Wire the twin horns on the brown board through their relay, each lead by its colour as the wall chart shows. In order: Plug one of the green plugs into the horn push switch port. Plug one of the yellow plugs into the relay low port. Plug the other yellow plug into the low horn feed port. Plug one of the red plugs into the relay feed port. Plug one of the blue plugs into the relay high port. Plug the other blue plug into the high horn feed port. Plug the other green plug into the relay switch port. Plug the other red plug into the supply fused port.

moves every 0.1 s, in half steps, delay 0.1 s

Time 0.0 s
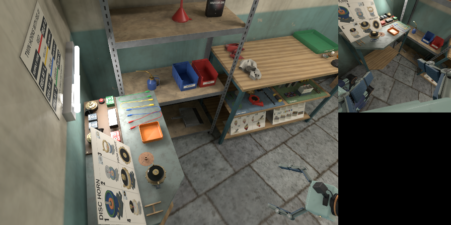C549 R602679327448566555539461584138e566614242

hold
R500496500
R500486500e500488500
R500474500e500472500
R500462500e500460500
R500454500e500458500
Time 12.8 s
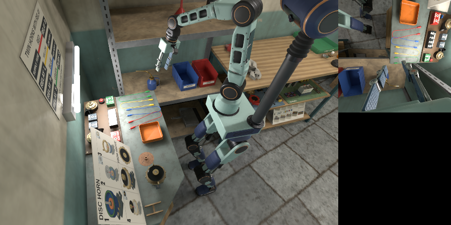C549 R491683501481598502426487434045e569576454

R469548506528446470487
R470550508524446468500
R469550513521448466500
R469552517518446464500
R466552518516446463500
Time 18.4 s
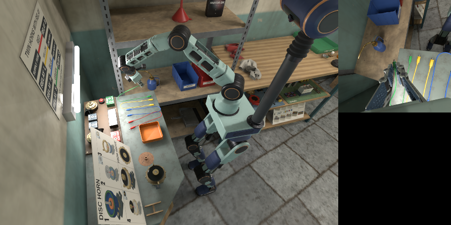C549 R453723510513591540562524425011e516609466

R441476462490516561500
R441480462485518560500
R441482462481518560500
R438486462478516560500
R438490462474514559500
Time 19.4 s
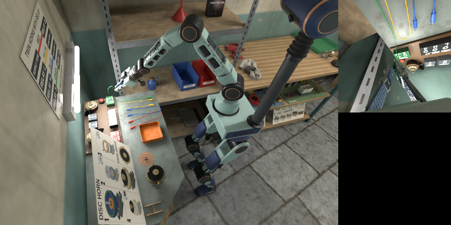C549 R419718489430570514502521402011e521603463

R462548478481502524500
R478546490489500512500
R492536497497500505500
R498520499
R501510498
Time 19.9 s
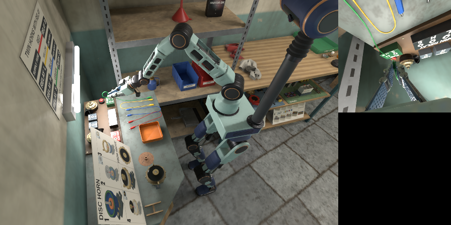C549 R411728485420560507498509400011e513612466

hold
R500502500
hold
hold
hold
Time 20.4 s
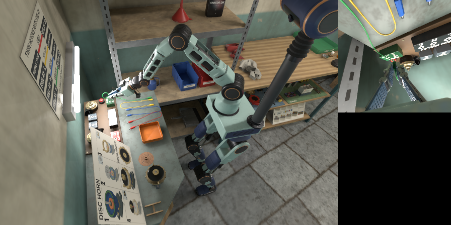C549 R411729485420560507498510400011e513612466

hold
hold
hold
R498506499499500502500
R494510498498500503500
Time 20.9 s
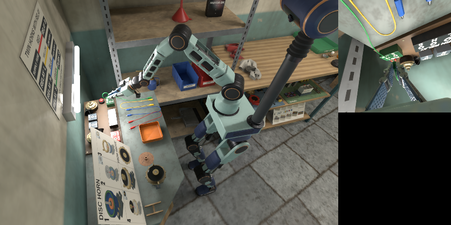C549 R411729485420560507498510400011e513613466

R492512497498500503500
R495512497
R501508496
R505502496
R508500496
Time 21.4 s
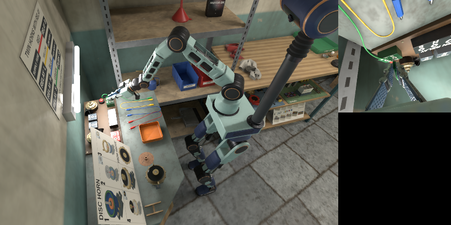C549 R410731484419559507498508400011e511615466

R507500497
R504500498
R501500498
hold
hold
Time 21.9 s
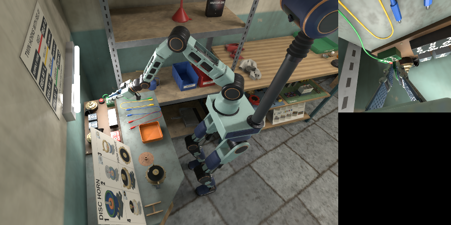C549 R412731483419559507498508400011e511614466

hold
hold
hold
hold
hold
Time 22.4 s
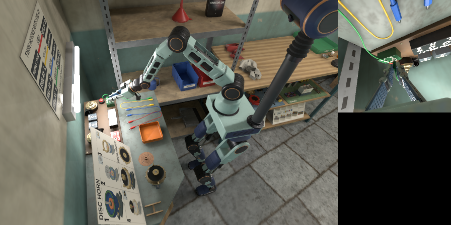C549 R412731483419559507498508400011e511614466

hold
hold
hold
hold
hold
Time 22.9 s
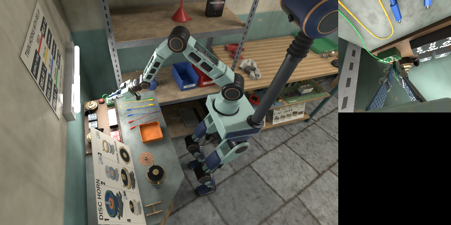C549 R412731483419559507498508400011e511614466

R500504500
R500508500
R500510500
R502512501
R502514501
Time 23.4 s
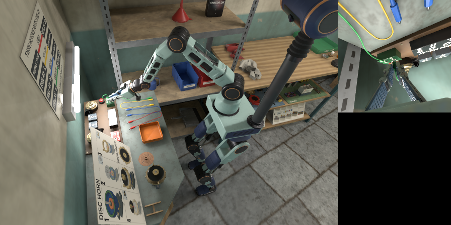C549 R412732483419558507498508400011e511615466

R502518501
R502520501
R504522501
R504526501
R504528501
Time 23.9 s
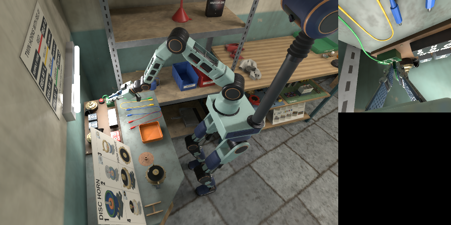C549 R412733483418557507498508400011e510617466

hold
hold
hold
hold
hold
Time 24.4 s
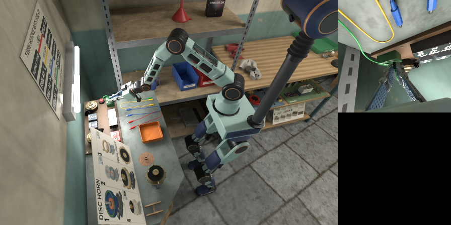C549 R412734483418557506498508400011e509617466

R502512501
R499504502
R499498502
R497494501
hold
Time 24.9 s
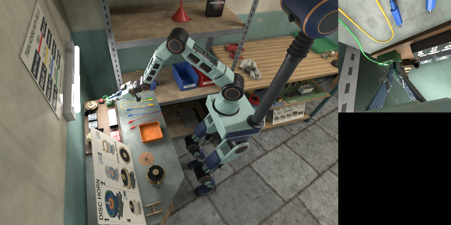C549 R412734483419559506498508400011e510616466

R499494502
hold
hold
R499494502501500503510
hold
hold
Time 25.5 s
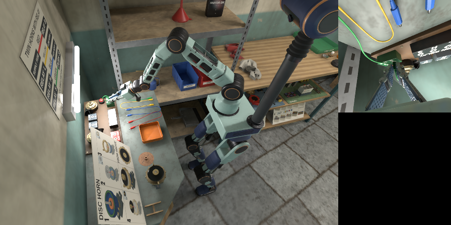C549 R411733483419559506498508400015e511616466

hold
R509494497
R526474498
R545450502501500496500
R561436506502500489500
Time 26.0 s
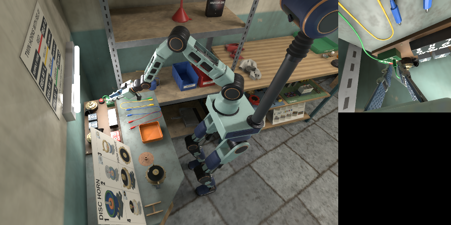C549 R415729483419559507498509400021e515610466

R568436508505500479500
R567446512509500462500
R566458521512498450505
R564470530514498444500
R558482535514498444505
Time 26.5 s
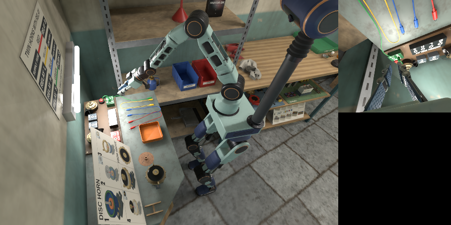C549 R433714487440579512502516401026e533593467

R549494531510496446500
R539500524506496453500
R529504518505498465500
R518502510504498476500
R508502506
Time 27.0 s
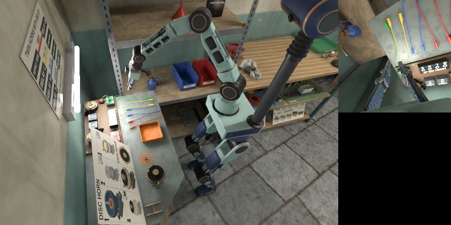C549 R443713493475595517513521403029e532596473

R503502502501500496500
hold
hold
hold
R523508494500502493500
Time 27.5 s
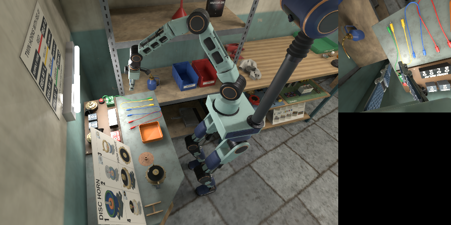C549 R444713494479596518514521403029e532597473

R548518487501502481500
R560524483499502463500
R561526482499504446500
R556528483498504436500
R554532481499504431503
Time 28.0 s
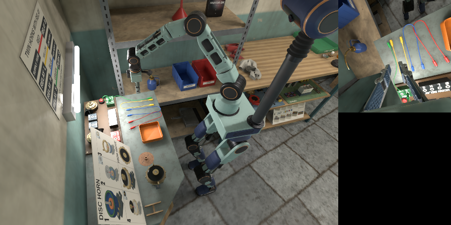C549 R458719490510598518518516403029e522604473

R550538484497506430500e408616502
R546546486497506434500e412632500
R537554489497504444500e427632496
R526556491498504457500
R515550496498504474500
